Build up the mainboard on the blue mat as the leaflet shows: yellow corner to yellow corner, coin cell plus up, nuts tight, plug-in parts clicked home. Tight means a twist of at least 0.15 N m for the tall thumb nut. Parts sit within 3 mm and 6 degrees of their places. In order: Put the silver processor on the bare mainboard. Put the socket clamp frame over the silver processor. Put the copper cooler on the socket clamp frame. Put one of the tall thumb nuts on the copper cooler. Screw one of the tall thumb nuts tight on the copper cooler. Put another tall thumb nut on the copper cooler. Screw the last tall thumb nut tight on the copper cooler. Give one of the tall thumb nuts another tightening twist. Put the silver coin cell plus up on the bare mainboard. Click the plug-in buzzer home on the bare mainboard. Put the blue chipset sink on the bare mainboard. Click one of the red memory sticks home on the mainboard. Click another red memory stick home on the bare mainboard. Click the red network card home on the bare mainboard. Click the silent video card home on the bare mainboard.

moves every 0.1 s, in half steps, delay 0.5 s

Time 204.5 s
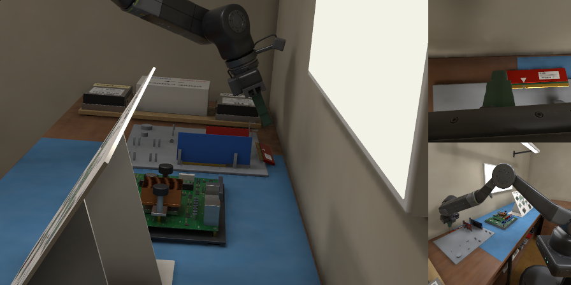C515 R533587623545589502504500400000e427496593

R498516499
R498506499
hold
hold
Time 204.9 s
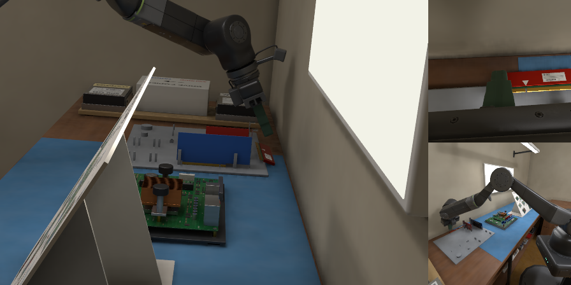C515 R534595623545589501502500400000e430501594

R487500506
R478502514
R479502525
R485504533
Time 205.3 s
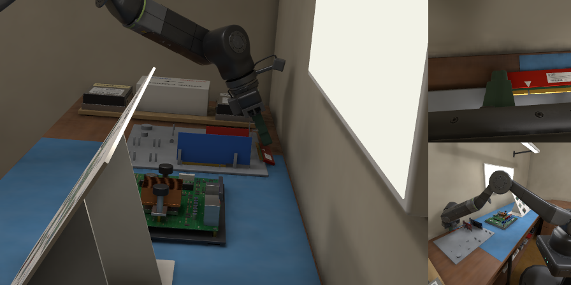C515 R534597623545589501502500400000e430502594

R488504536
R486504533
R478502528
R470502519
R463502510
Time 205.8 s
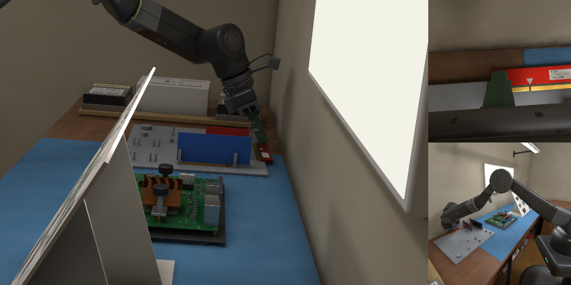C515 R531597626546589501501500400000e428501597

R460502505
R458502505
R463500502
R477496500
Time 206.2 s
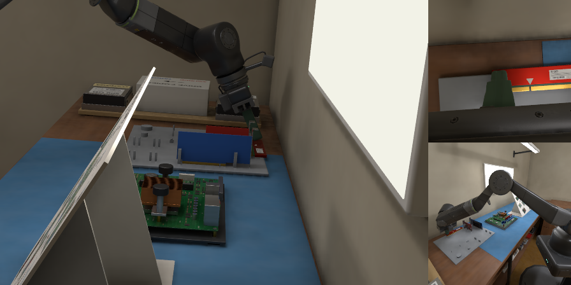C515 R527597633545589501502500400000e426501600

R489490501
hold
R498494499
hold
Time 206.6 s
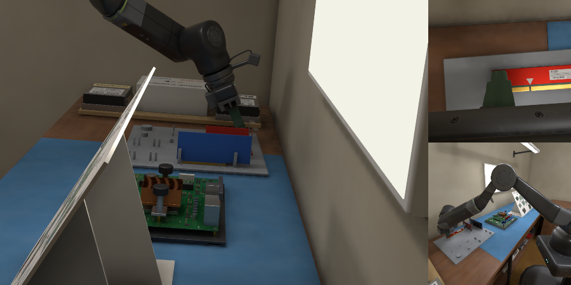C515 R519597634546589501502500400000e422496600

hold
hold
hold
R499496497
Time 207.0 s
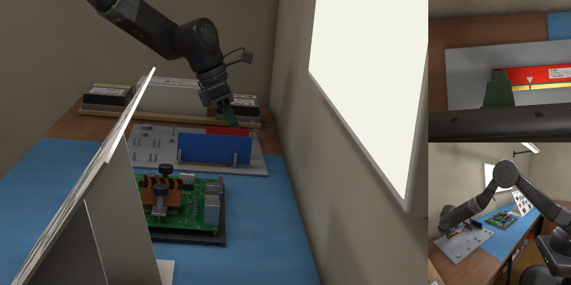C515 R517596635545589501502500400000e421494600

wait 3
R498476499500502500500
R499456497504506501500
R499458491512524508500
R497472484518542515540
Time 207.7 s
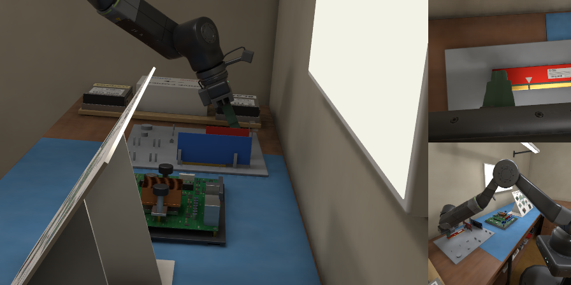C515 R518596634545589501502500400000e421494600

R498480480523558519540
R498482476526570522540
R498486474524576523540
R496488473521576524540
R496496473519578525527
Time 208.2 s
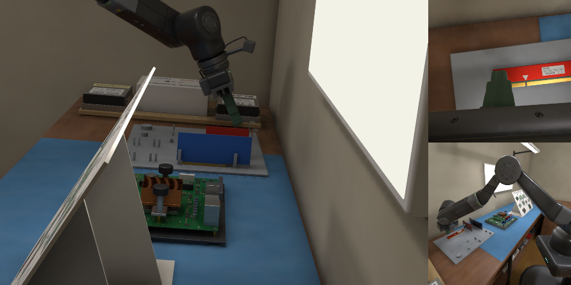C515 R517589633541591500489506401000e420491598

R496502475515578524500
R498506476509578522500
R498508476507574522500
R496506480504562518500
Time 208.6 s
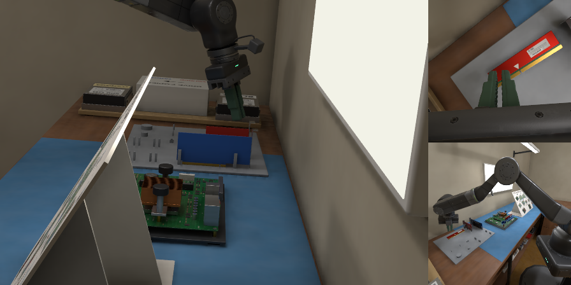C515 R517585628526596500439516423028e424493595

R497504484502546513500
R498500493500524506500
hold
hold
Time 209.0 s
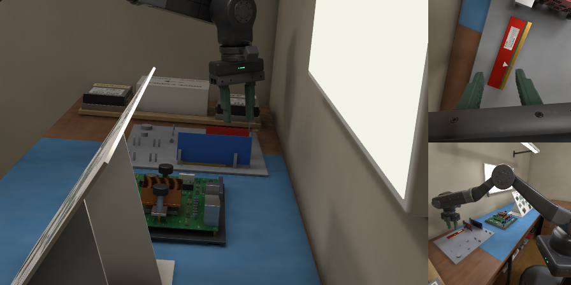C515 R517586623508600499404508472044e430500593

R497516501
R496536501500498500500
R496546501
R498542499
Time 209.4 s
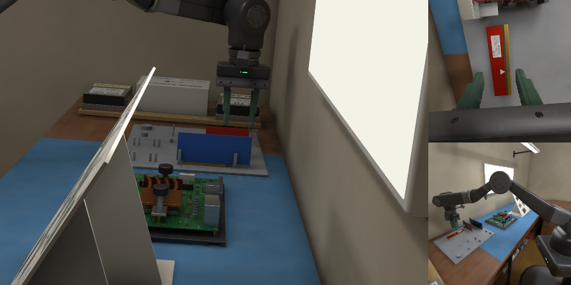C515 R517587620500600500400500500044e432503592

R498534499
R498522499
hold
R498502499
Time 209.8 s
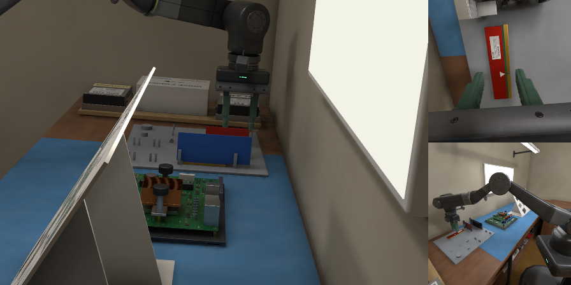C515 R516592621500600499400500499044e433505593

hold
hold
R498498499500500500475
hold
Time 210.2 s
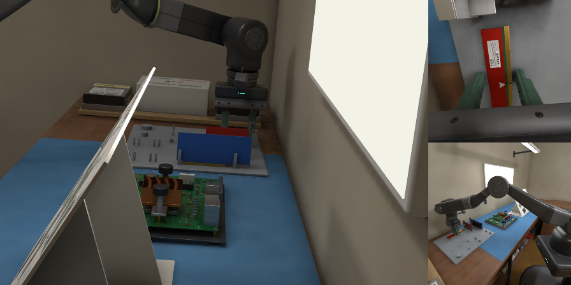C515 R516599621500600499400500499044e434508593

hold
hold
hold
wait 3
R498468499
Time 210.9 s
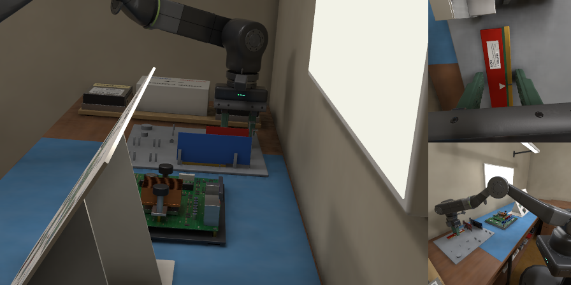C515 R516599621500600499400500499033e434508593

R493442502
R474438514501500496500
R449456527500500494500
R415474539498500489500
R392488539497500484500
R377492521499500478500
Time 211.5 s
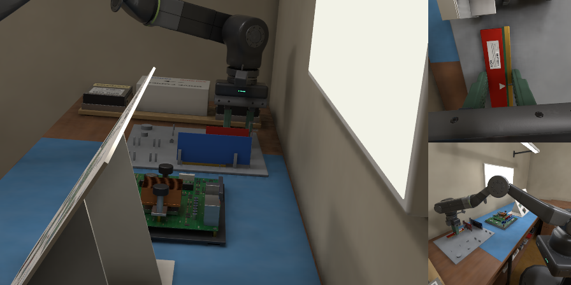C515 R516593621500600500400500499033e433505593

R376494491500500477500
R388498451500500477500
R406502417498500476500
R436506389498500480500
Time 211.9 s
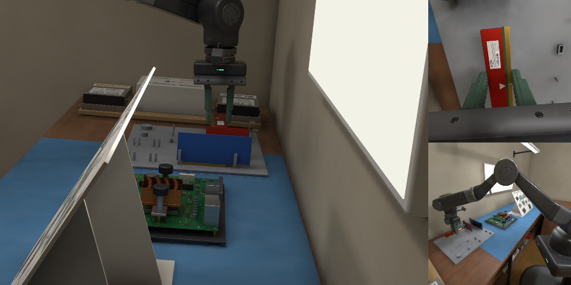C515 R499587628508600499400508499033e419487595

R463510380499500483500
R482518390498502487500
R490526418499502491500
R494534456
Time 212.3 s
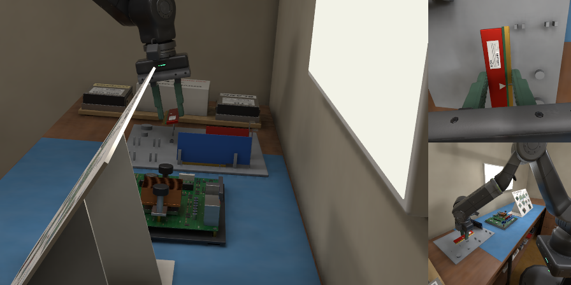C515 R476587620527596498404527499033e400468590

R495534484
R498522495
R499506497
hold
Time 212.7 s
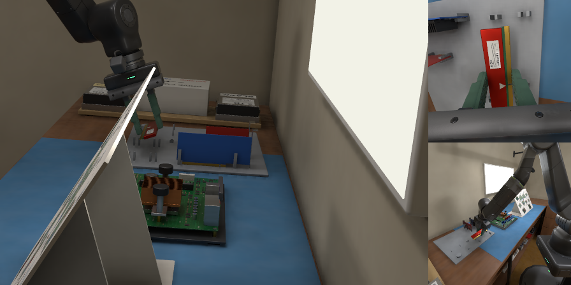C515 R470591597536593497407536500033e398463580

R500500500
R500500500498500499515
hold
hold
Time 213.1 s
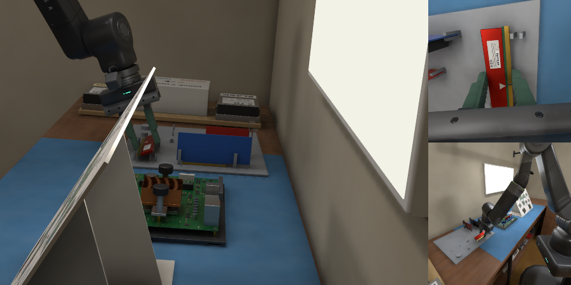C515 R470596595537593498407537500033e402465580

R500500500500500500500
hold
hold
R499498497499500502500
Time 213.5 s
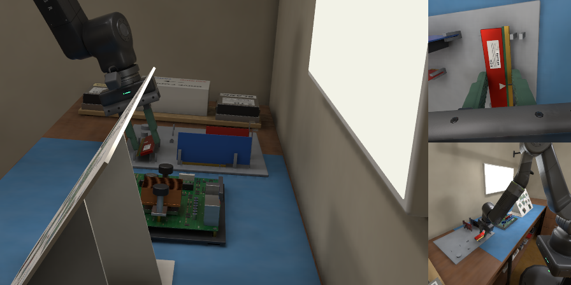C515 R470596595537593497407537499033e402465580

R497498497500500513500
R494500498500500523500
R491500501502500530500
R487498500502500537500
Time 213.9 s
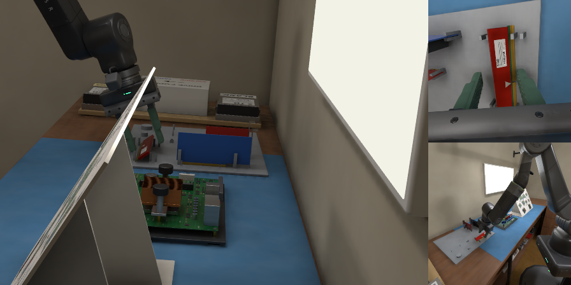C515 R470596595537593497407537499048e402465581

R485498501502500543500
R489498502503498535500
hold
R498496499501500504500
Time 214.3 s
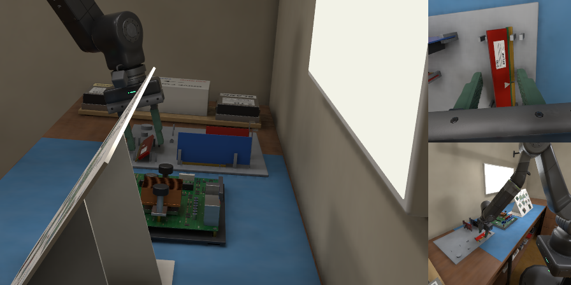C515 R470596595523597498403523500048e403465580

hold
hold
R497500497500500500482
R494500498500500500460
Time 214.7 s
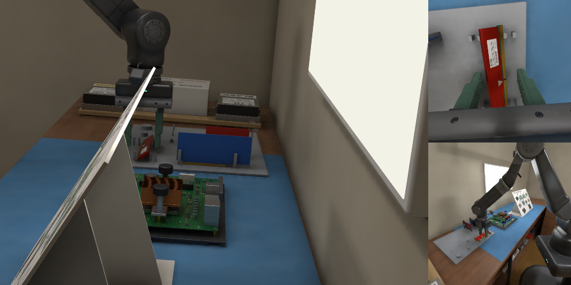C515 R468596596501600500400501499048e407468580

R494500498501500498460
R496500501501500498460
R496500499500500500475
hold
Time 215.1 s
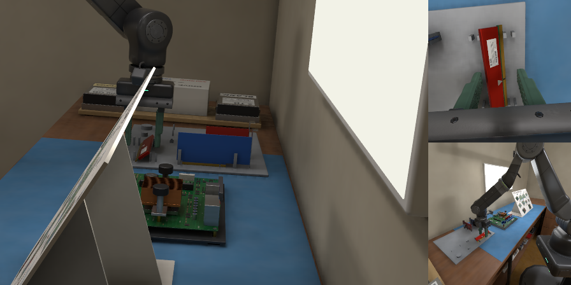C515 R467596595500600500400500499048e408468579

R498498499
hold
hold
hold
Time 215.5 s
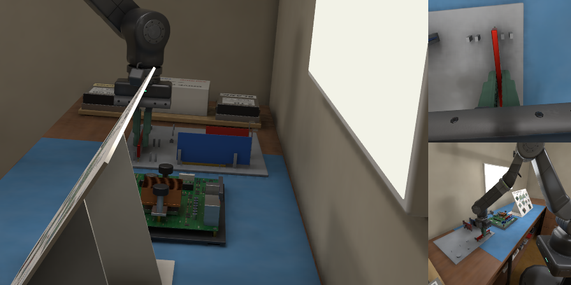C515 R467596595500600500400500499006e407468579

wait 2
R498472499
R498444495
R496428480
R495432458
R492454425
R488476394500502500500
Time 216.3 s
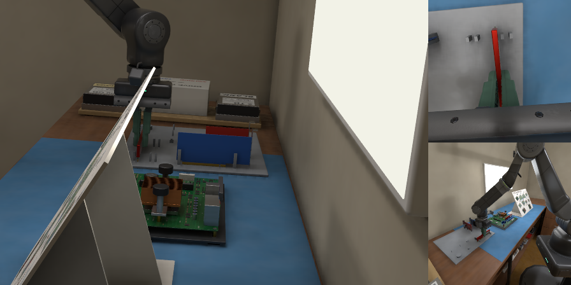C515 R467595595500600500400500499005e406467579

R487488377
R486492373
R486496373
R486498373
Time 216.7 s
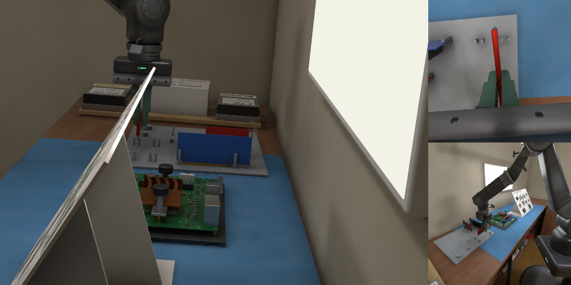C515 R466581589500600500400500499005e399459570

R487498371497502501500
R487500371
R486504373
R486506375
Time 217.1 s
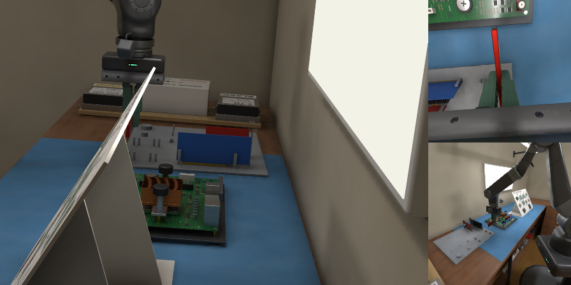C515 R463579563500600501400500500005e396456558

R487508384
R490514399498502499500
R493528434
R496538469
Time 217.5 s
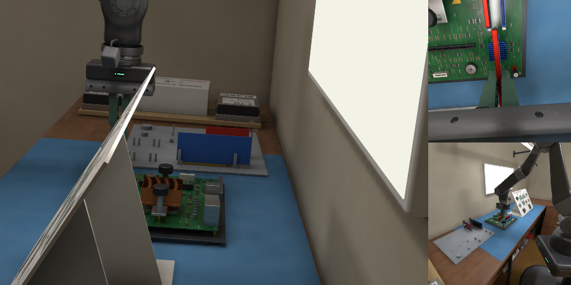C515 R461579535500600501400500501005e397455546

R499526491
R498508499
hold
hold
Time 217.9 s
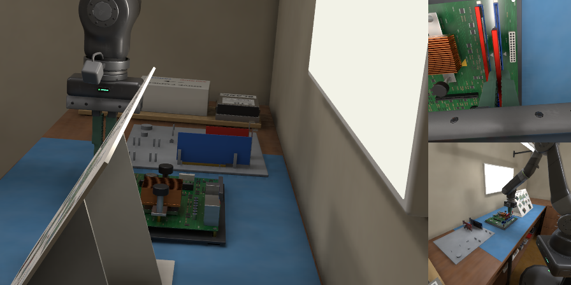C515 R458582511500600501400500502005e400457536

hold
hold
R499500502
hold
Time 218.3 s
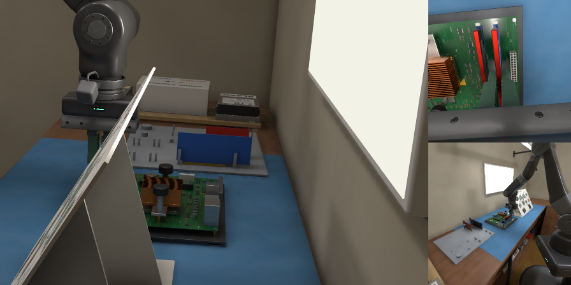C515 R458587509500600500400500502005e402458535

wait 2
R497500501
R497504501
R499508504
R499510502
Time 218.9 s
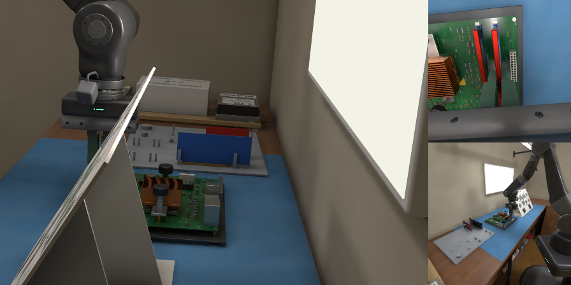C515 R458587509500600500400500502005e403459535

R497510501
R498510499
R497510501
R499510502
R499510502
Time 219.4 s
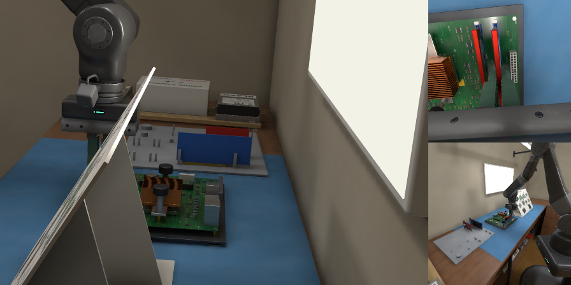C515 R458589509500600500400500502005e404459535

hold
hold
hold
R499512502
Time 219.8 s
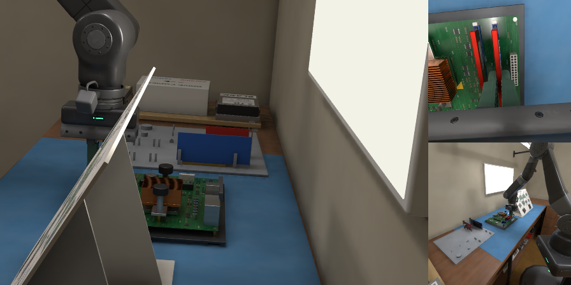C515 R458590509500600500400500502005e405460535

R499518502
R499524502
R499526502
hold
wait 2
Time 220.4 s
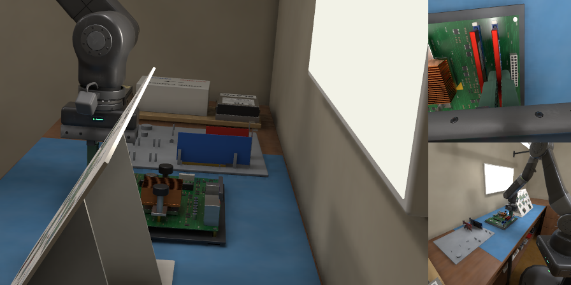C515 R458591509500600500400500502005e406461535

R499510502
R499498502
R499496502
hold
hold
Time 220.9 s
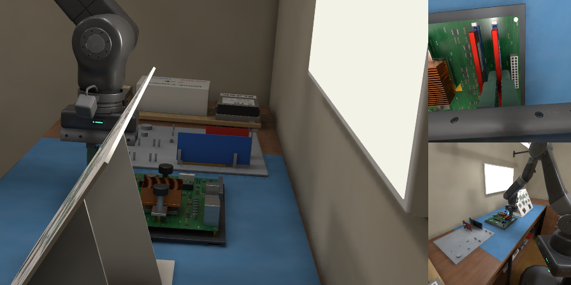C515 R458592509500600500400500502005e406461534

R499496502501500498510
R499496502501500498507
hold
hold
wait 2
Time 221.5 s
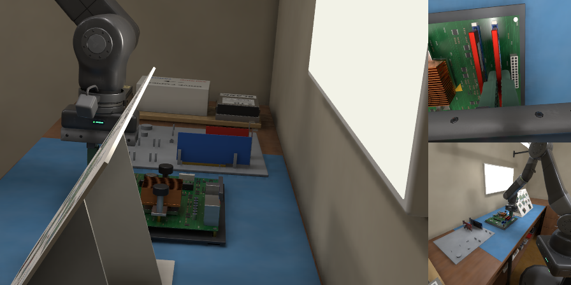C515 R458592509500600500400500502005e406461535

R497486501
R497460501
R502448507499496496500
R510456520499488489500
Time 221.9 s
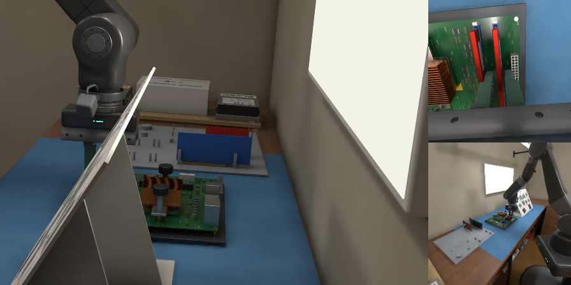C515 R458591509500600500400500502012e406460535

R526472543499478478506
R542484567497466465500
R554488588495456458500
R562488602491450457500
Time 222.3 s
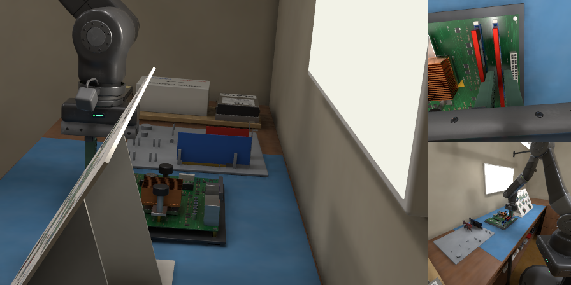C515 R458586509501600500400501501012e401457536

R564488611488446462500
R562488614486446472500
R560488614486446480500
R559488613486446487500
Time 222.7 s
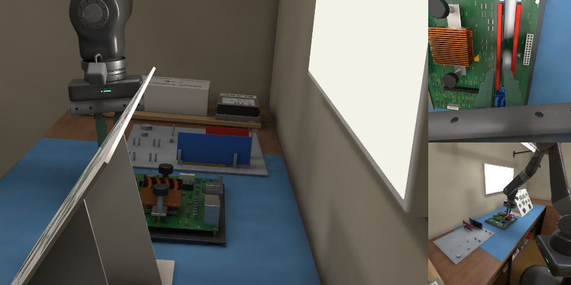C515 R465581521520598501404520481012e395454542

R556488614484446490500
R556490614482448492500
R557492612475448492500
R557494610471450492500
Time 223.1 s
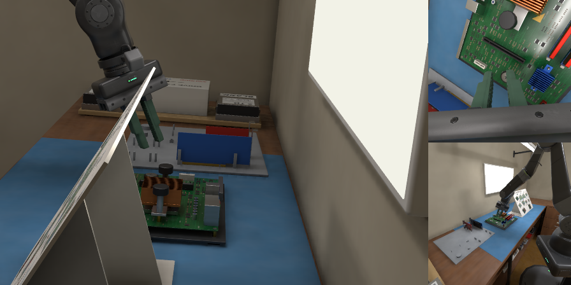C515 R479578544542591505426537444018e396455552

R555496605467452493500
R551498598465456492500
R544500581467464493500
R532500560474474495500
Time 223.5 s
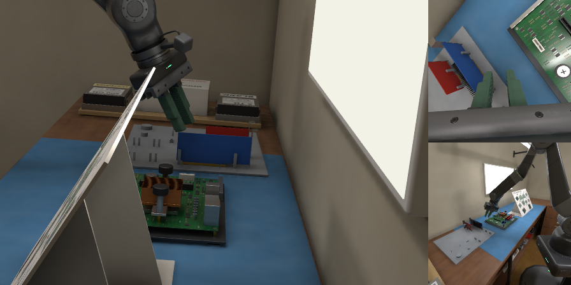C515 R492576569546588510457531415018e401459562

R517498536484486497500
R506498513494494498500
hold
hold
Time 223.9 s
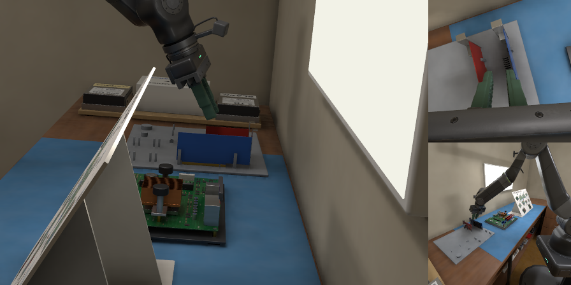C515 R504576591547588503491508401018e408466574

hold
hold
hold
hold
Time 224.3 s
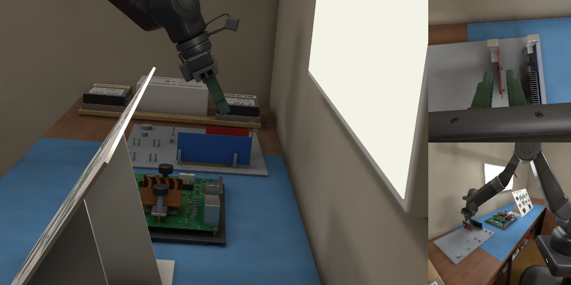C515 R508576597549587499500498400018e410469577

hold
R496516499
R496536499
R498546499
R498542499
R498532499
R499522497
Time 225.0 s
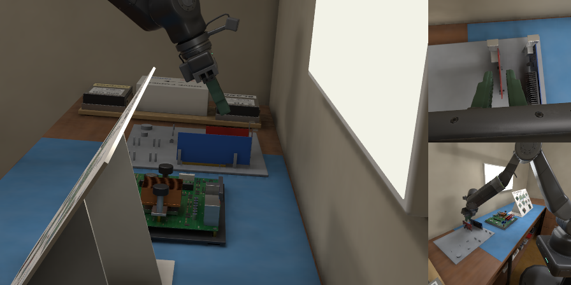C515 R508577597549587499500498400018e410469578

R498510499
hold
hold
hold
